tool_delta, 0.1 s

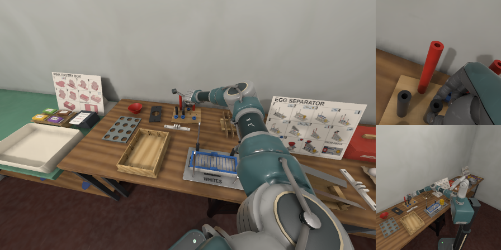R -33 556 720, -32 94 11, 24 -3 97, 5, tips 14 32 124, 16 60 125, 7 44 69, -10 40 61, -21 40 54. Base. Head -35 45. Camera 624, 0 71 70, 100 0 0

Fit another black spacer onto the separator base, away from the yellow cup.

R500500500500500500495t502517494i503483494m500500498r500500498l500500498 B500500500
